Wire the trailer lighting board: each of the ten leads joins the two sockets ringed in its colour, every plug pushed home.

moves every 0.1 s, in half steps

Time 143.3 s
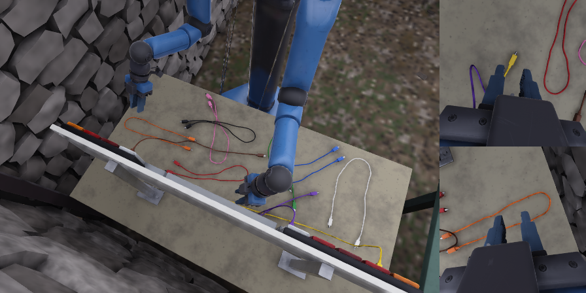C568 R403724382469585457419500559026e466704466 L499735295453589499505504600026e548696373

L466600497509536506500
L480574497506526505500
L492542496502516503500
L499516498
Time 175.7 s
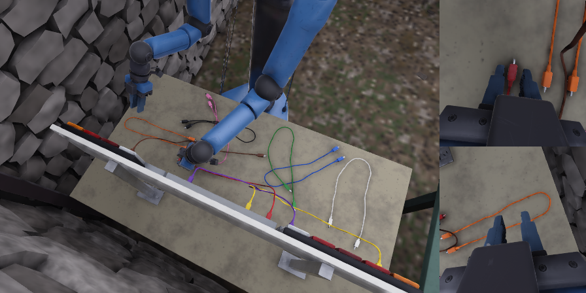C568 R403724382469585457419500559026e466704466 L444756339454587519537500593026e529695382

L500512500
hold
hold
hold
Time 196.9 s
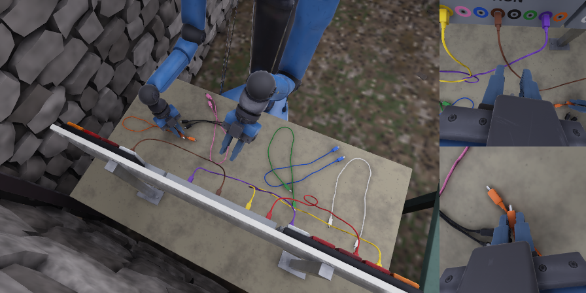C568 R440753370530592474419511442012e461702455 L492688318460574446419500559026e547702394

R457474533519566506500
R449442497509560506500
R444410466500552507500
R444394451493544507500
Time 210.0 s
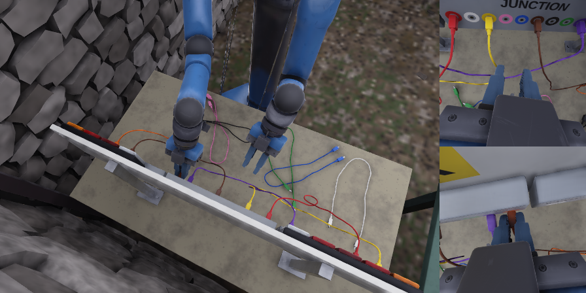C568 R456695306478587456410499544012e470673405 L509688307461574446419500559026e551702390

R495500493497500500500 L518540512506488498500
R500500500 L537564528509478496500
R501500502 L553584544513468494500
R500500500500500500500 L561594555515464494500
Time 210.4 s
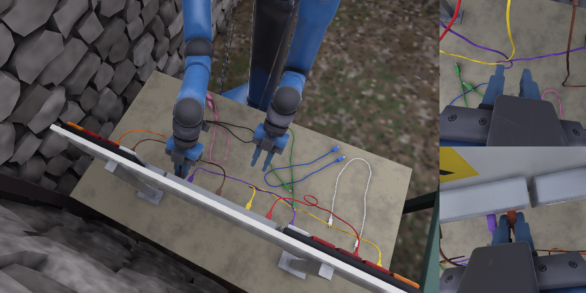C568 R456695306478587455410500544012e470675406 L518704314474580446409499542026e555704403

R498500497500500500510 L566598559515464494500
R498500497500500500508 L566598556514462492500
L565600550516460491500
L564604543516456491500
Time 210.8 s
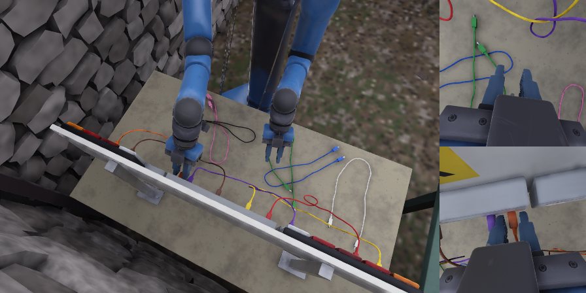C568 R456695305478587455410500544022e470674406 L531723325491586450402500518026e563703423

L563606531513452494500
L558604499509446496500
L551600464503438498500
L535580439497436500500
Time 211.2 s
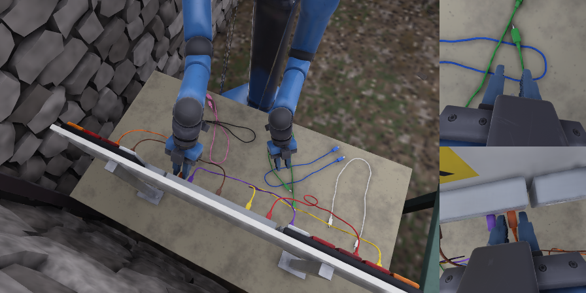C568 R456695306478587455410500544020e470674406 L544748324516589458405503470026e564703425

R502500499 L519556430493438500500
R503484505 L504528443490452500500
R504466517500500500507 L495506465490470500500
R497450544497500500500 L495496486496486501500
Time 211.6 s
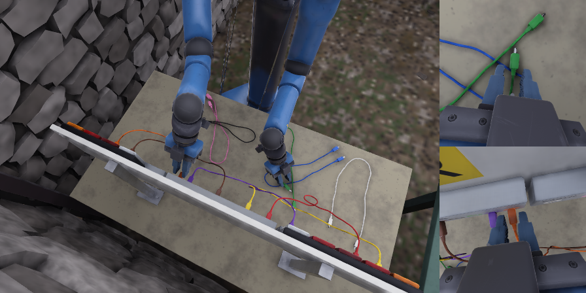C568 R456690308478587455410500544022e470674406 L545754313529587459418501443026e559704412

R483448570494500499500 L499496498498496501500
R456468587493504500500
R432492594494506502500
R423506596495506503500
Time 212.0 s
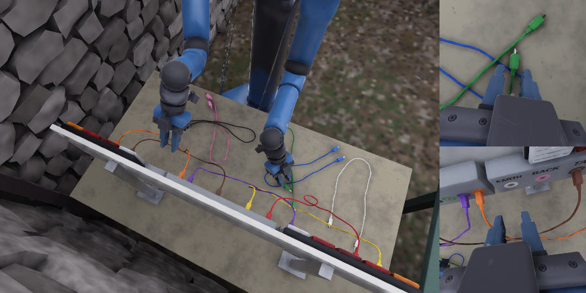C568 R446684327476584451411502546027e467684416 L545754313529587459419500442026e559704411

R421508597495506503500
R423508599493506505500
R423508599493508505500
R421508600493508505500
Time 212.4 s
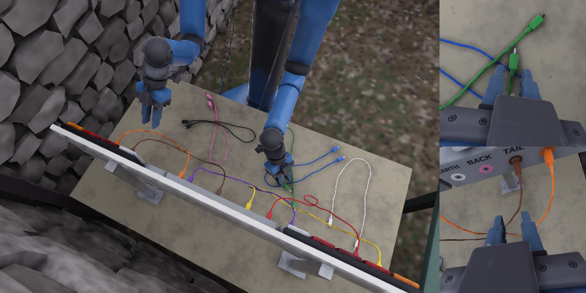C568 R429686348472581448414502550027e461694432 L545754313529587459419500442026e559704411

R422508601495508506500
R424506600495508506500
R425506599495510506500
R427506598495510506500
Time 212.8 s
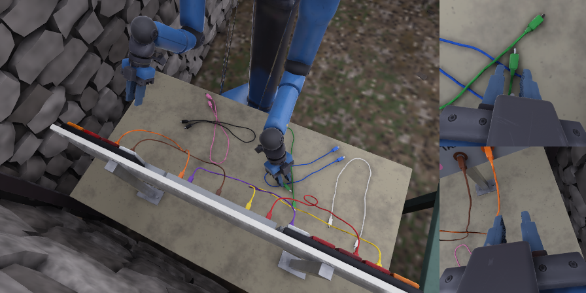C568 R413688370465577446417501555027e459700448 L545754313529587459419500442026e559704411

R434506590496508505500
R451504569498508504500
R469502544498506504500
R487502519
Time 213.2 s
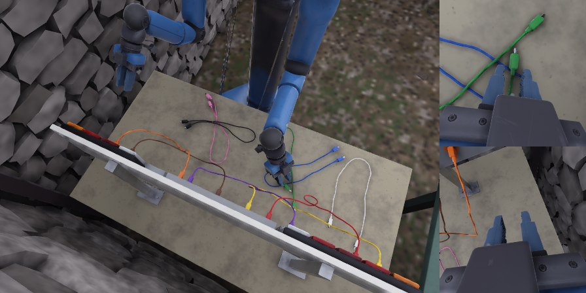C568 R403688383461574446419500559027e460702458 L545754313529587459419500442026e559704411

hold
hold
hold
hold
L506504491500496500500
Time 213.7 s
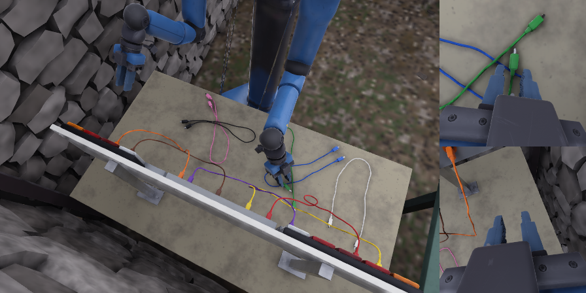C568 R403688383460574446419500559027e460702459 L545754313529587459419500442026e559704411

L512508482500492500500
L513514481500492500500
L511516485
L507514493500498500500
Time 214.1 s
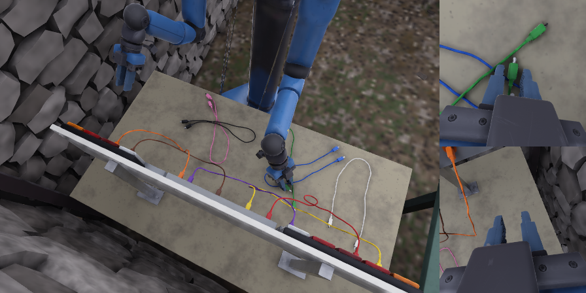C568 R403688383460574446419500559027e460702459 L548757310531587461421500438026e557704408

L503510498500498500474
L500504500
hold
hold
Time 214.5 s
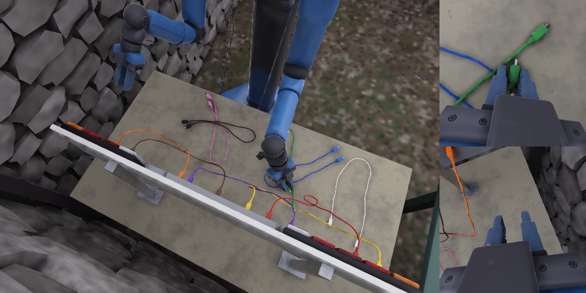C568 R403688383460574446419500559027e460702459 L548758310531587461422500437014e557704407

hold
hold
hold
hold
L501490509500512500500
